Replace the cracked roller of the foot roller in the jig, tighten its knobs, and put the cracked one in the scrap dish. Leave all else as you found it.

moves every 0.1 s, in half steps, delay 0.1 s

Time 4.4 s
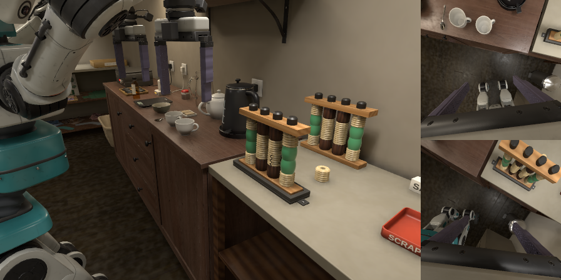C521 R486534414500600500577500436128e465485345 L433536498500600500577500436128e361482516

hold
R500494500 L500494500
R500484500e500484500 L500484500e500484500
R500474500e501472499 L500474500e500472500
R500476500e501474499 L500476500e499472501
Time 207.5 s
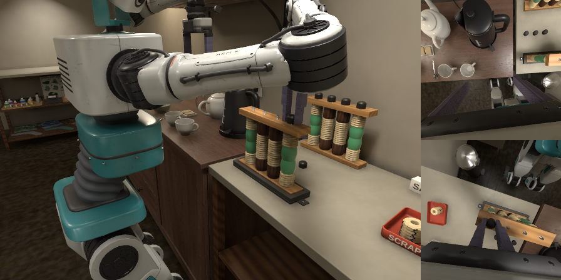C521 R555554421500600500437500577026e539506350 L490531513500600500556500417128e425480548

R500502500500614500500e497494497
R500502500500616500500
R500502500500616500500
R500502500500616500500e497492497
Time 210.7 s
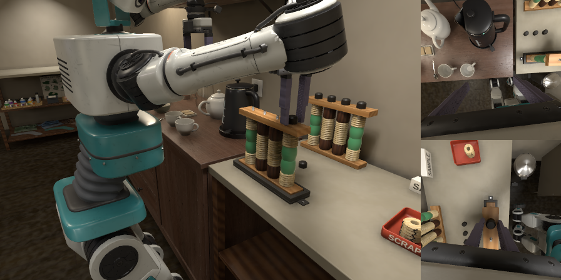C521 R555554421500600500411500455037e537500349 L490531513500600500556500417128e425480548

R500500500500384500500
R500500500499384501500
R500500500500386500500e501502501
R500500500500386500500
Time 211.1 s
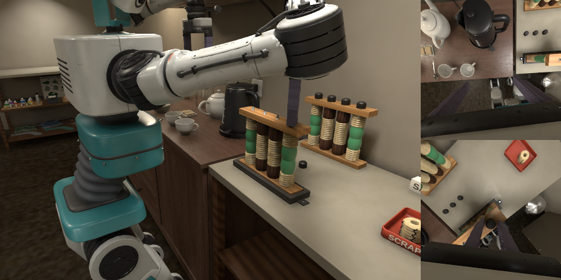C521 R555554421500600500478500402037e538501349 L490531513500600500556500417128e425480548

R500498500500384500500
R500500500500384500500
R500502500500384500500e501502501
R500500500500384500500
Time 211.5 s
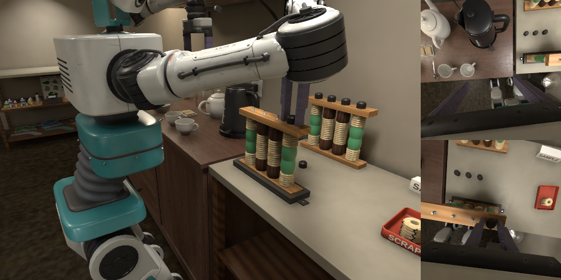C521 R555554421500600500561500421037e538503349 L490531513500600500556500417128e425480548

R500500500500384500500
R500500500500384500500
R500500500500386500500e501500504
R500500500500386500500
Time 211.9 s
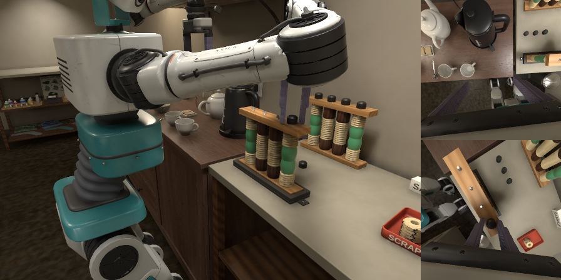C521 R555554421500600500600500497037e538504350 L490531513500600500556500417128e425479548

R500500500500384500500
R500502500500384500500
R501500501501384499500e500502500
R500500500501384499500
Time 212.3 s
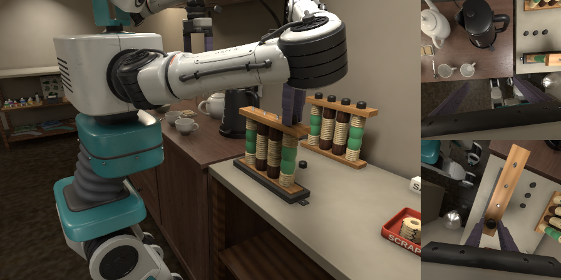C521 R555554421499600500566500575037e539505350 L490531513500600500556500417128e425480548

R500498500500384500500
R500500500500384500500e501502501
R500500500500386500500
R500500500500394500463
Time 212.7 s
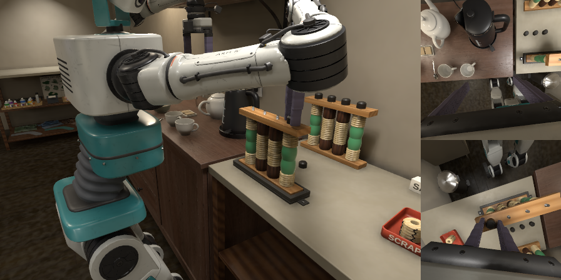C521 R555554421500600500483500599037e539506350 L490531513500600500556500417128e425480548

R500500500500432500500
R500500500
hold
hold
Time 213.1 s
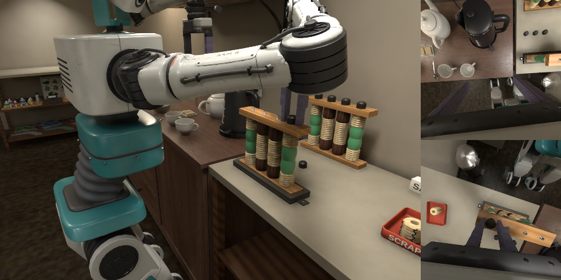C521 R555554421500600500437500577027e539507350 L490531513500600500556500417128e425480548

hold
hold
hold
R500500500500548500500
R500500500500598500500e497492497
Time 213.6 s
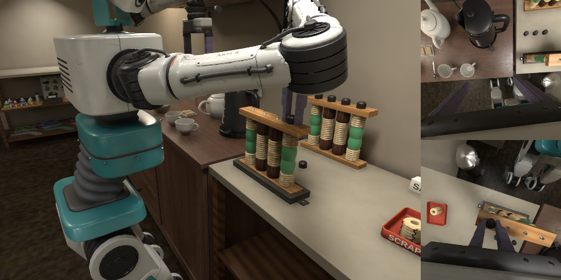C521 R555554421500600500441500581026e539507350 L490531513500600500556500417128e425480548

R500502500500614500500
R500502500500616500500
R500502500500616500500e497494497
R500502500500616500500
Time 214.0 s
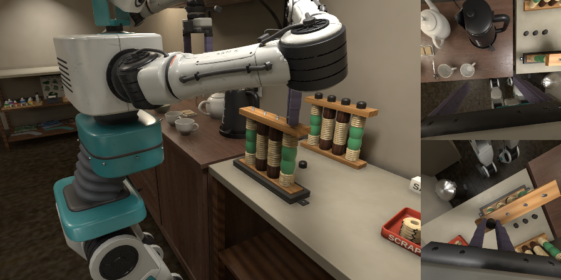C521 R555554421500600500523500597026e539506350 L490531513500600500556500417128e425480548

R500502500500616500500
R500502500500616500500e499492501
R500500500500616500500
R500500500500614500500
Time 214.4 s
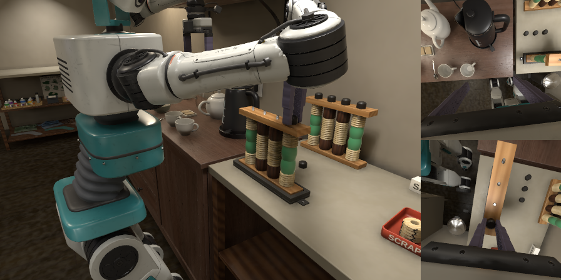C521 R555554421500600500590500544026e539504350 L490531513500600500556500417128e425480548

R500500500500614500500
R500500500500616500500e497490500
R500500500500616500500
R500500500500616500500
